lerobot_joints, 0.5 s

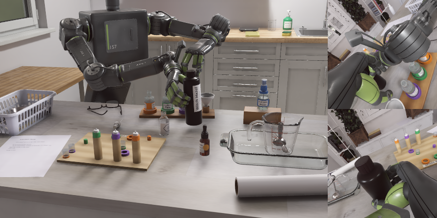R joints 60 3 -62 74 -12 -85 145, 692 -18 122, 82 30 -49, 34 -94 -1, 49, tips 16 16 124, 21 80 125, 3 80 125, -13 78 122, -28 76 109. L joints 79 29 -63 72 104 -69 -40, 578 60 168, 5 -21 -98, -23 95 -21, 46, tips 15 -16 124, 24 -77 126, 6 -78 125, -10 -41 66, -21 -39 60. Torso joints 419. Base. Camera 1732 -747 512, -81 48 -32, 52 86 -3
{"right_j1.pos": 60.5, "right_j2.pos": 3.1, "right_j3.pos": -61.6, "right_j4.pos": 73.5, "right_j5.pos": -11.9, "right_j6.pos": -85.4, "right_j7.pos": 145.1, "right_grip.pos": 51, "right_thumb_x.pos": 16.1, "right_thumb_y.pos": 16.4, "right_thumb_z.pos": 124.2, "right_index_x.pos": 20.6, "right_index_y.pos": 79.7, "right_index_z.pos": 125.4, "right_middle_x.pos": 3.5, "right_middle_y.pos": 80.4, "right_middle_z.pos": 125.2, "right_ring_x.pos": -13.1, "right_ring_y.pos": 78.0, "right_ring_z.pos": 121.7, "right_little_x.pos": -27.7, "right_little_y.pos": 76.1, "right_little_z.pos": 109.3, "left_j1.pos": 79.4, "left_j2.pos": 29.4, "left_j3.pos": -62.5, "left_j4.pos": 72.2, "left_j5.pos": 104.1, "left_j6.pos": -68.7, "left_j7.pos": -39.6, "left_grip.pos": 48, "left_thumb_x.pos": 15.2, "left_thumb_y.pos": -16.3, "left_thumb_z.pos": 124.2, "left_index_x.pos": 23.6, "left_index_y.pos": -76.7, "left_index_z.pos": 125.7, "left_middle_x.pos": 6.4, "left_middle_y.pos": -77.7, "left_middle_z.pos": 125.3, "left_ring_x.pos": -9.8, "left_ring_y.pos": -40.6, "left_ring_z.pos": 66.1, "left_little_x.pos": -21.4, "left_little_y.pos": -39.2, "left_little_z.pos": 59.7, "t1.pos": 419.4, "forward.pos": 0.0, "left.pos": 0.0, "turn_left.pos": 0.0}

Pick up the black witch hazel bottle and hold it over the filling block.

{"right_j1.pos": 59.8, "right_j2.pos": 15.3, "right_j3.pos": -58.5, "right_j4.pos": 98.3, "right_j5.pos": 0.8, "right_j6.pos": -84.1, "right_j7.pos": 132.4, "right_grip.pos": 35, "right_thumb_x.pos": 18.7, "right_thumb_y.pos": 63.4, "right_thumb_z.pos": 106.2, "right_index_x.pos": 20.2, "right_index_y.pos": 51.3, "right_index_z.pos": 118.4, "right_middle_x.pos": 4.4, "right_middle_y.pos": 64.5, "right_middle_z.pos": 121.2, "right_ring_x.pos": -12.2, "right_ring_y.pos": 70.1, "right_ring_z.pos": 120.5, "right_little_x.pos": -27.6, "right_little_y.pos": 76.0, "right_little_z.pos": 109.4, "left_j1.pos": 86.1, "left_j2.pos": 26.3, "left_j3.pos": -61.6, "left_j4.pos": 73.9, "left_j5.pos": 107.7, "left_j6.pos": -79.5, "left_j7.pos": -40.7, "left_grip.pos": 48, "left_thumb_x.pos": 15.1, "left_thumb_y.pos": -17.0, "left_thumb_z.pos": 124.5, "left_index_x.pos": 23.6, "left_index_y.pos": -77.5, "left_index_z.pos": 126.0, "left_middle_x.pos": 6.5, "left_middle_y.pos": -77.6, "left_middle_z.pos": 125.3, "left_ring_x.pos": -9.9, "left_ring_y.pos": -40.9, "left_ring_z.pos": 66.2, "left_little_x.pos": -21.1, "left_little_y.pos": -38.5, "left_little_z.pos": 59.8, "t1.pos": 420.6, "forward.pos": 0.0, "left.pos": -0.3, "turn_left.pos": 0.0}
